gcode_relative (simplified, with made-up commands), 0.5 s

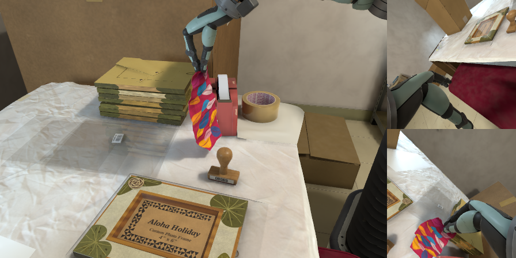R 551 -477 216, 0 0 -100, 26 -96 0, 0, tips 12 35 106, 16 43 106, 4 41 106. L 464 -60 126, 0 0 -100, -100 0 0, 81, tips 13 10 103, 18 -89 104, 3 -89 105. Camera 996 -151 418, -67 -52 -53, -61 80 -2

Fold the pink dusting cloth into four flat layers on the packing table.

T1 G91 G1 X0.5 Y-1.8 Z-15.5
